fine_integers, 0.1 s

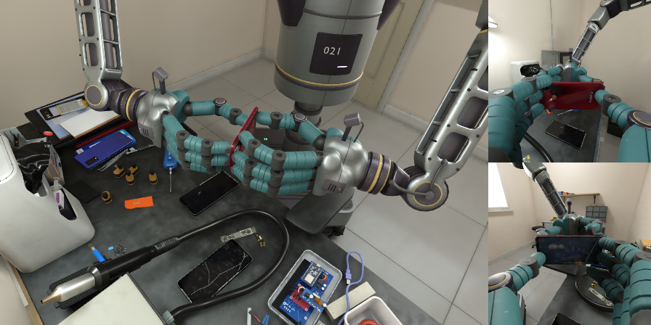R 600 -341 212, 36 93 -5, 93 -36 0, 116, tips 0 -69 232, 37 75 235, 0 75 235, -37 52 234. L 624 -285 232, -35 -94 4, -94 35 1, 118, tips 0 72 231, 37 -49 233, 0 -74 235, -37 -74 235. Camera 1115 -335 646, -71 4 -71, 1 100 5
60010,-34142,21168,-15263,-10396,-14444,11588,0,-6941,23176,3685,7485,23487,0,7477,23487,-3685,5215,23353,62359,-28550,23208,9199,-13182,9520,11822,0,7222,23148,3685,-4924,23297,0,-7430,23493,-3685,-7432,23488

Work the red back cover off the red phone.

59965,-33977,21205,-15226,-10437,-14426,10138,0,-3739,22698,3685,5220,23345,0,5211,23342,-3685,5157,23340,62321,-28777,22409,9517,-12879,9132,10366,0,3843,22682,3685,-4878,23257,0,-5232,23362,-3685,-5237,23355
